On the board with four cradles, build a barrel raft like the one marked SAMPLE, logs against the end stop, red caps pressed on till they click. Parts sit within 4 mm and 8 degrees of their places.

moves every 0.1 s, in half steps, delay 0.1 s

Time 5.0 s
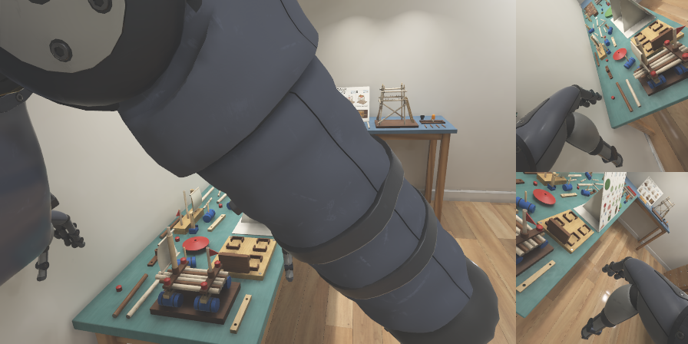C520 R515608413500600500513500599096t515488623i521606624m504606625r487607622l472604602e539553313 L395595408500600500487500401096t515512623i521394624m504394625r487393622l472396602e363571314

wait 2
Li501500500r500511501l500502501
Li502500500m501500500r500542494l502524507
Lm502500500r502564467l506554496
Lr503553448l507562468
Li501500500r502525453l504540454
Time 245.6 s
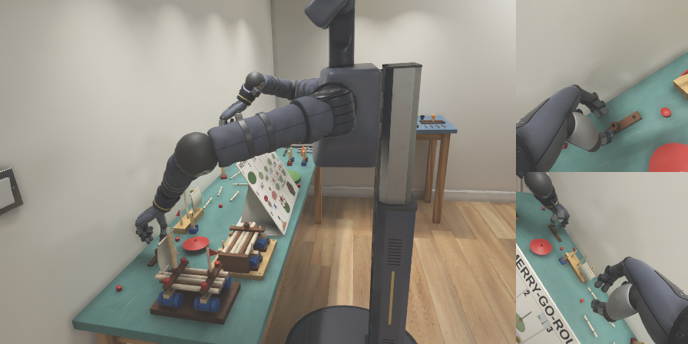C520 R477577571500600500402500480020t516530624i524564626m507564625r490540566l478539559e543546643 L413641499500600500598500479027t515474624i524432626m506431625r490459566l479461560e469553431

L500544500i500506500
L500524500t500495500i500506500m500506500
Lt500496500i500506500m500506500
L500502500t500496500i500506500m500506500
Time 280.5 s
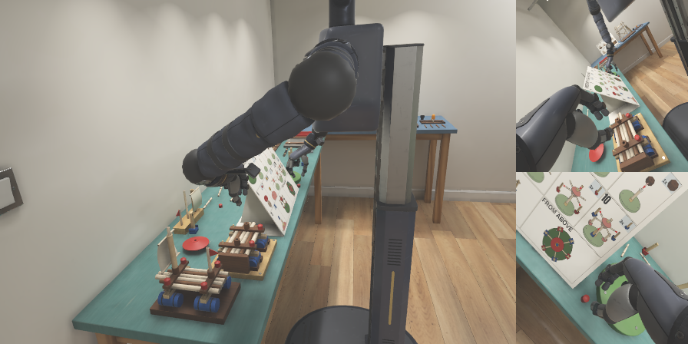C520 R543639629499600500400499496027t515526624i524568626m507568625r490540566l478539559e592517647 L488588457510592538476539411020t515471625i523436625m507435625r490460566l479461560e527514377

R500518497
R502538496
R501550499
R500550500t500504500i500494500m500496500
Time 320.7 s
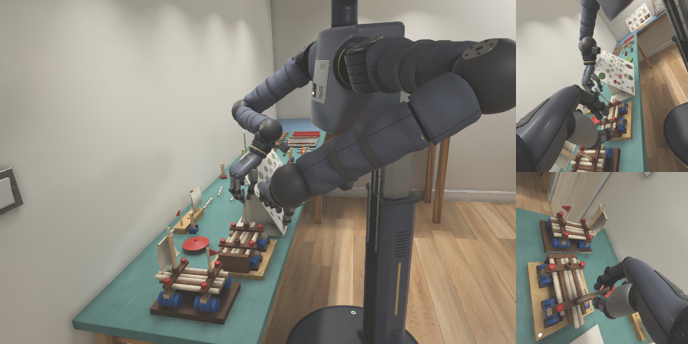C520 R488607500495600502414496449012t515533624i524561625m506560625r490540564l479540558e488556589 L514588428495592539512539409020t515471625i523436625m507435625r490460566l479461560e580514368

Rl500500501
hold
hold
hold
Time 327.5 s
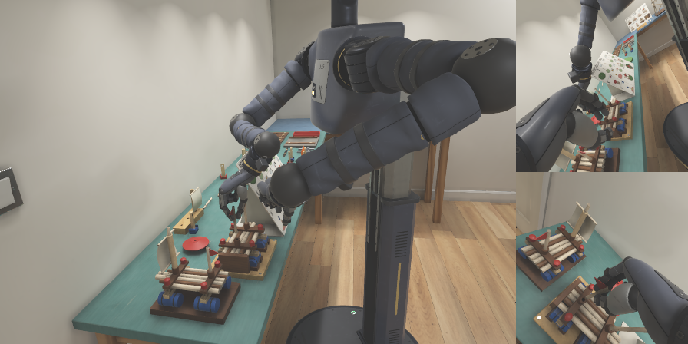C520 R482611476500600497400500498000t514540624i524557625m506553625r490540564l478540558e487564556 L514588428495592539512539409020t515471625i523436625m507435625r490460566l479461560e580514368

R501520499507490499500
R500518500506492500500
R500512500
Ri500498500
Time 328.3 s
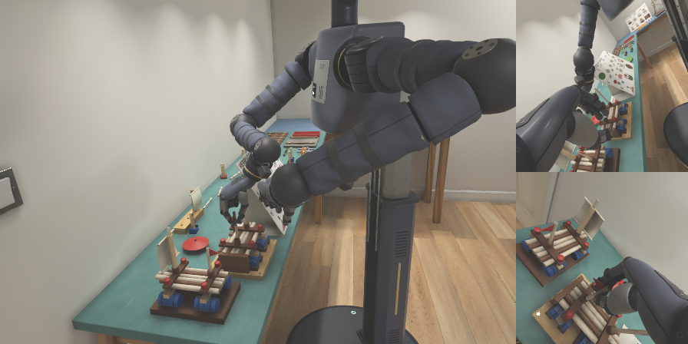C520 R482614476500600500400500493000t514540624i524556626m506553625r490540564l478540558e488564556 L514588428495592539512539409020t515471625i523436625m507435625r490460566l479461560e580514368

R499508499
R500512500m500499500
R500512500
R501512501
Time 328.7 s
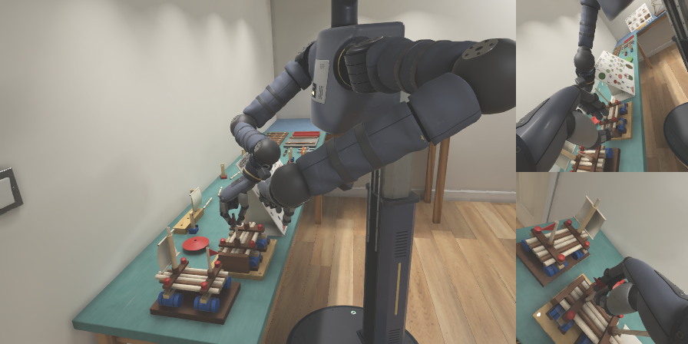C520 R482616475500600500400500493000t515540624i524556626m506553625r490540564l478540558e488565556 L514588428495592539512539409020t515471625i523436625m507435625r490460566l479461560e580514368

R501510501
R500508500
R500506500
hold
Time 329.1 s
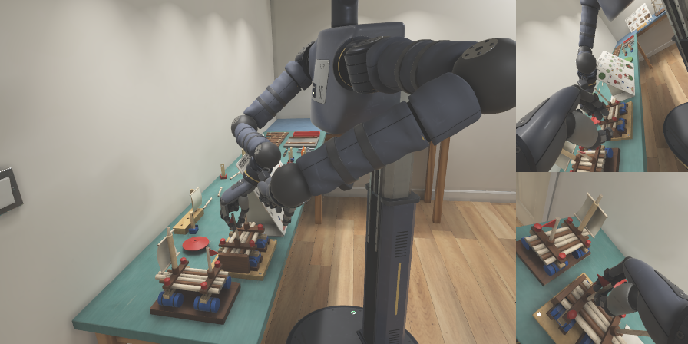C520 R482618475500600500400500493000t515540624i524556626m506552625r490540564l478540558e489566556 L514588428495592539512539409020t515471625i523436625m507435625r490460566l479461560e580514368

hold
hold
R500498500 L470500497497494500500
R500496500 L437500493493488498500
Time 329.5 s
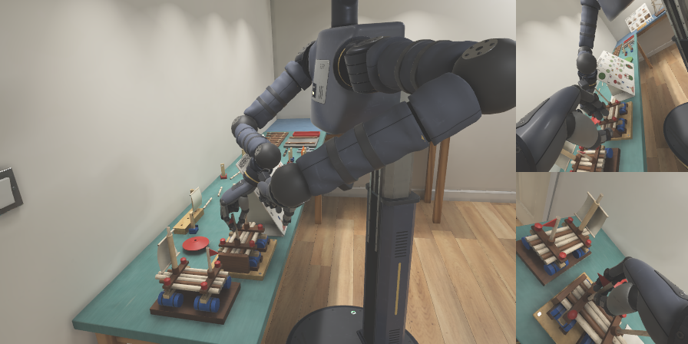C520 R482618475500600500400500493000t515540624i524556626m506552625r490540564l478540558e489566556 L513588428495592539512539409020t515471625i523436625m507435625r490460566l479461560e579514368

R497496500 L406500488490484498500
R497496500e494492500 L385498486487480498500
L375498487486478496500
L373498488485476495500
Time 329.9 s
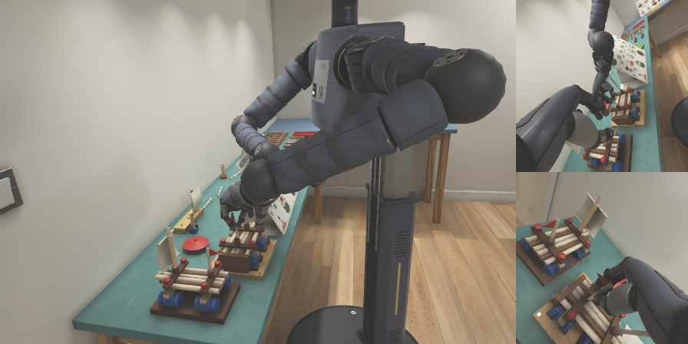C520 R482617475500600500400500493000t515540624i524556626m506552625r490540564l478540558e488565556 L491588425492595530525531408020t515471625i523436625m507435625r490460566l479461560e563518368

L376498494482472495500e410504511
L394502504478470493500e419494514
L470522530479474492500e467488505
L553546552483478493500e513490496
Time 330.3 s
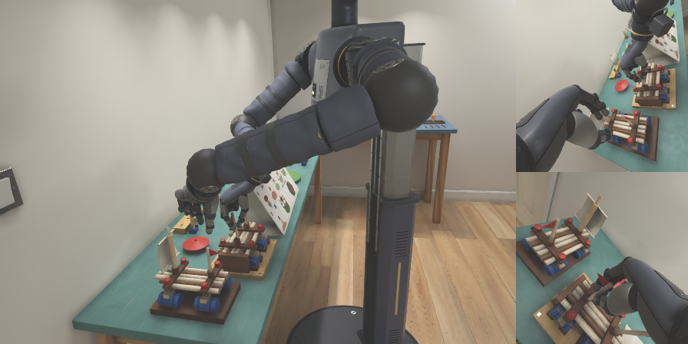C520 R482617475500600500400500493000t515540624i524556626m506552625r490540564l478540558e488564556 L468588423493598517542519411020t515471625i523436625m507435625r490460566l479461560e549518370

L593562556488482495500
L594570550492486497500
L580570541494488497500
L566564537494490497500
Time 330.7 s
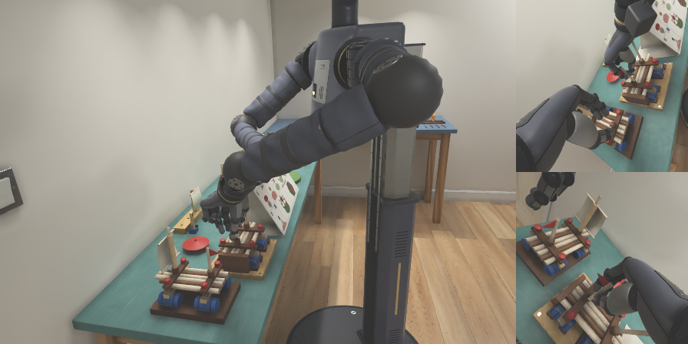C520 R482617475500600500400500493000t515540624i524556626m506552625r490540564l478540558e488565556 L483601434496600506555508417020t515471625i523436625m507435625r490460566l479461560e552517369

L562560536494490497500e508530500
L562558533494490497500e517544501
L565558530494490497500e518552505
L555550528497492497500e518548505
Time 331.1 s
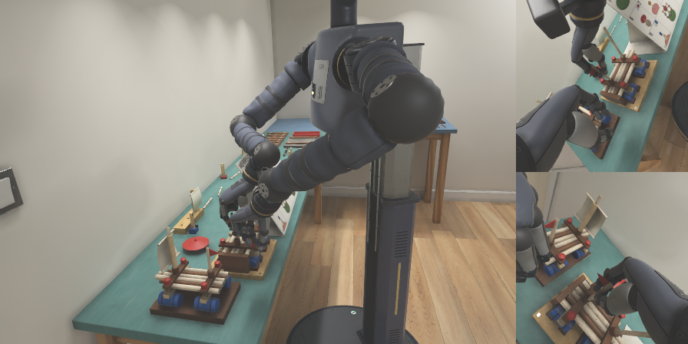C520 R481617475500600500400500493000t515540624i524556626m506552625r490540564l478540558e488565556 L499617443499600502562502422020t515471625i523436625m507435625r490460566l479461560e555527369

L541540522499492499500e514540506
L524526511
L507510505
hold
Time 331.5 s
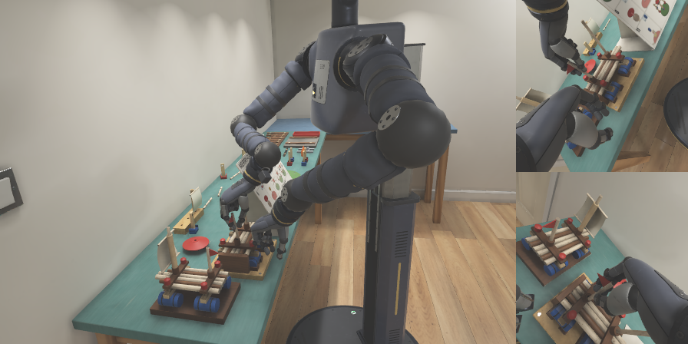C520 R482617475500600500400500493000t515540624i524556626m506552625r490540564l478540558e488565556 L507624447500600501566501425020t515471625i523436625m507435625r490460566l479461560e557532370

L501500499499500499500
hold
hold
R503500503494496503500
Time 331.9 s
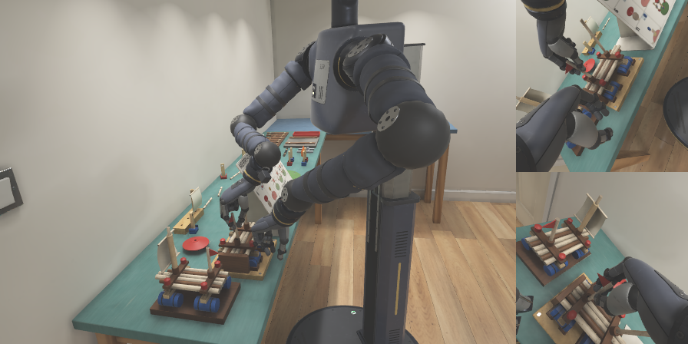C520 R482617475500600500400500493000t515540624i524556626m506552625r490540564l478540558e488565556 L508624446500600500566500425020t515471625i523436625m507435625r490460566l479461560e557532370

R504500504487492506500
R503500506487492509500
R504498504488492508500
R501500501493494504500
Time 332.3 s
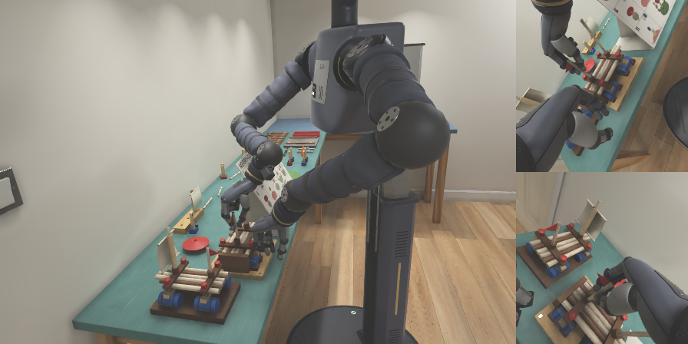C520 R482617476495600492401495488000t515540624i524556626m506552625r490540564l478540558e488565561 L507624447500600500566500425020t515471625i523436625m507435625r490460566l479461560e557532370

R500500500
hold
hold
R499502501
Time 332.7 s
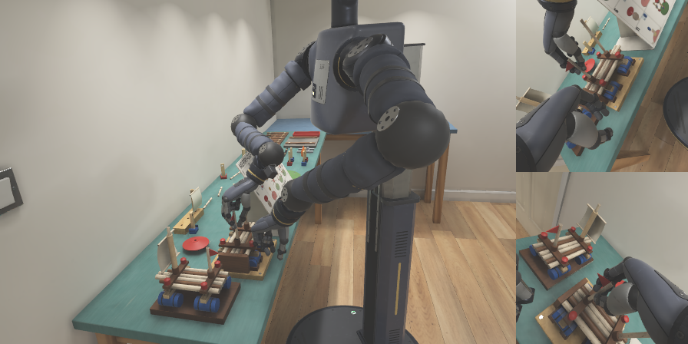C520 R482617476495599490401493486000t515540624i524556626m506552625r490540564l478540558e488565562 L507624446500600500566500425020t515471625i523436625m507435625r490460566l479461560e557532370

R497504503
R499508501
R500514500
R500514500
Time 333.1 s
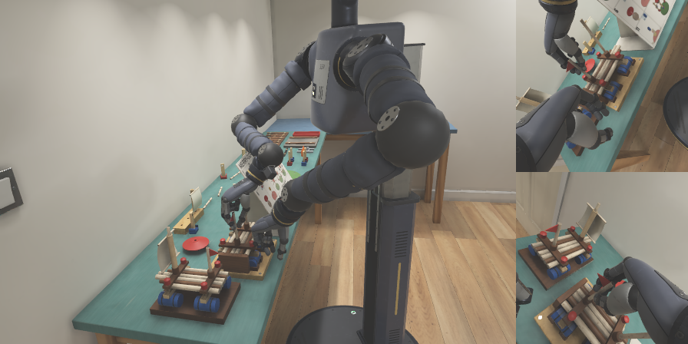C520 R482619476495599490401493486000t515540624i524556626m506552625r490540564l478540558e489566562 L507624446500600500566500425020t515471625i523436625m507435625r490460566l479461560e557532370

R501510501
R501508501
R500508500
hold
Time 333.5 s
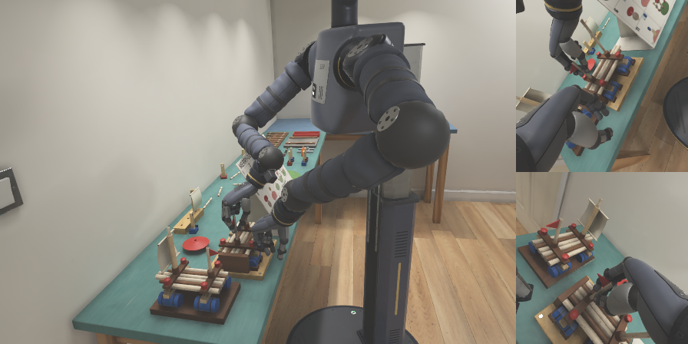C520 R482621476495599490401494486000t515540624i524556626m506552625r490540564l478540558e489567563 L507624446500600500566500425020t515471625i523436625m507435625r490460566l479461560e557532370

hold
hold
R500506500
R501510499t500501500e500498497
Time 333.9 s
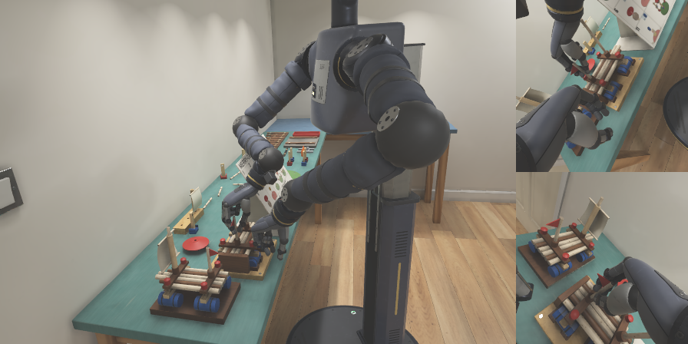C520 R482622476495599490401493486000t515540624i524556626m506552625r490540564l478540558e490567563 L507624446500600500566500425020t515471625i523436625m507435625r490460566l479461560e557532370

Rt500499500i499501499m500502500
Rt500494501i500504500m500507501r500500502l501500501
Rt500491501i500506500m500510501
Rm500509500l500500502
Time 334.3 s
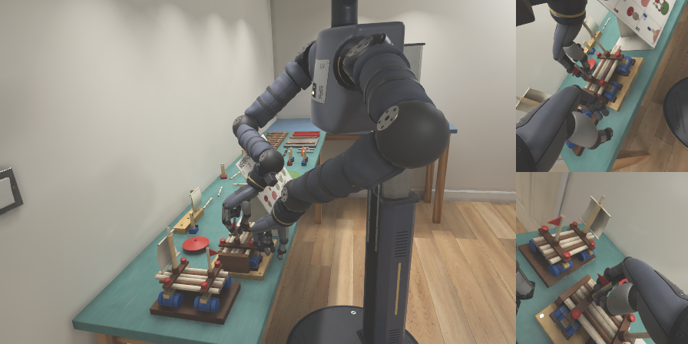C520 R482623476495599490401493486005t515538624i524559625m506555625r490540564l479539558e490566562 L507624446500600500566500425020t515471625i523436625m507435625r490460566l479461560e557532370

Rm500506500r500500501
Rm500502500
hold
hold
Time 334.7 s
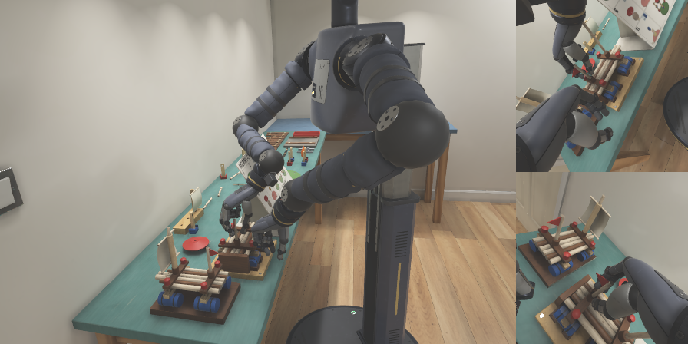C520 R482623476495599490401493486016t515531625i524562625m506563625r490540566l478539560e490566562 L507624446500600500566500425020t515471625i523436625m507435625r490460566l479461560e557532370

hold
hold
R501474504
R498446510t500497500i500503500m500503500
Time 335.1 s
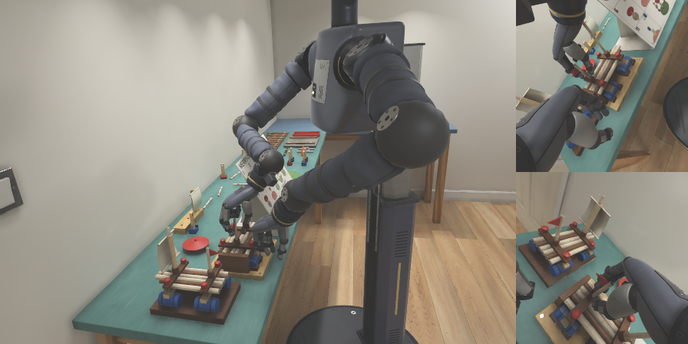C520 R482622476495599490401494486016t515531625i524562625m506563625r490540566l478539560e489566563 L507624446500600500566500425020t515471625i523436625m507435625r490460566l479461560e557532370

R480440529500504500500t500489500i500510500m500510500
R459450550501508499500e478466544
R433470572504512499500e480462564
R415490585504514499500e489466577
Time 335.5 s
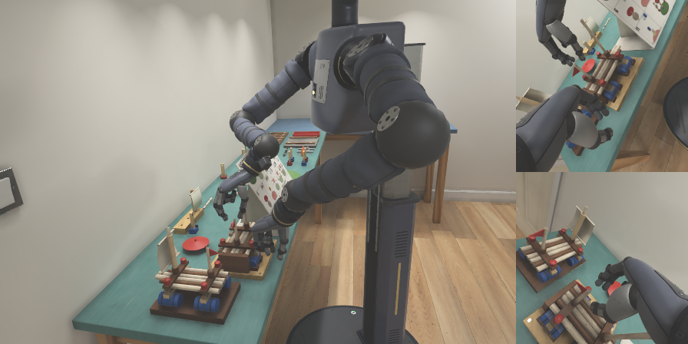C520 R478611482495599490401494489032t515523625i524570625m506571625r490540566l478539560e486561568 L507624446500600500566500425020t515471625i523436625m507435625r490460566l479461560e557532370

R411500589503516497500e497470578
R415500582503516497500e501470569
R434500565501512499500e502476550
R455500543501508499500
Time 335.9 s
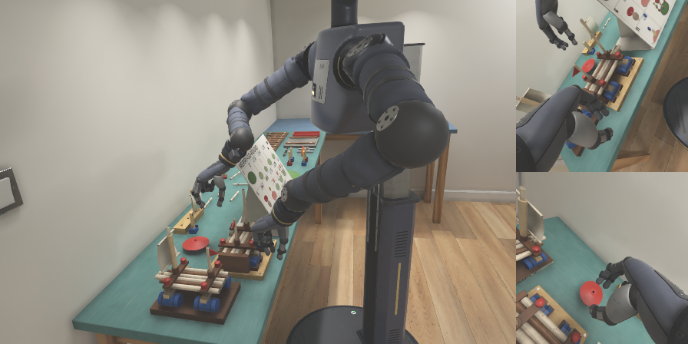C520 R457610503496600494400496502037t515521625i524572625m506573625r490540566l478539560e485553587 L507624447500600500566500425020t515471625i523436625m507435625r490460566l479461560e557532370

R478500523
hold
hold
hold
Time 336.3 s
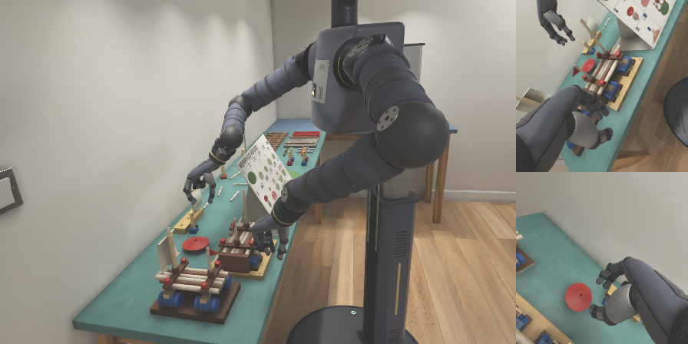C520 R453610507496600494400496504037t515520625i524572625m506573625r490540566l478539560e485552589 L507624446500600500566500425020t515471625i523436625m507435625r490460566l479461560e557532370

R509482489501490510500t500504500i500499500m500499500
R517464477502480520500r500500499l501500499
R524448467501470528500t500505500i500496500m500497500r499500500l501500500
R532442461498462534500t500503499i500498500m500499500
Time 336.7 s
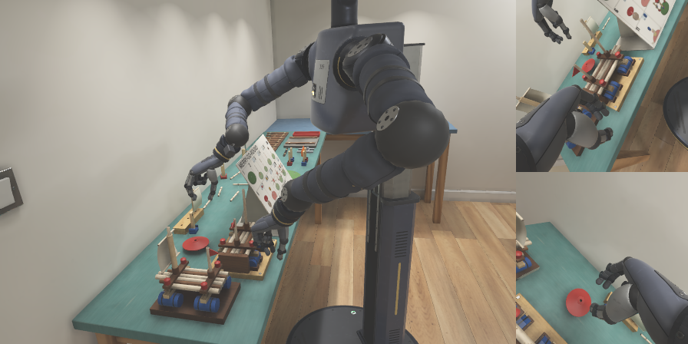C520 R455603502483598494402483490032t515524625i524571625m506572625r490540565l479539559e484551589 L507624446500600500566500425020t515471625i523436625m507435625r490460566l479461560e557532370

R535452452496454531500t500503499m500499500r500500499l500500499e491480505
R537472448496450522500i500499500m500499500r501500500l500499500e490478504
R534500448501448504500t500502500r500500499l500500499
R529528449511448488500
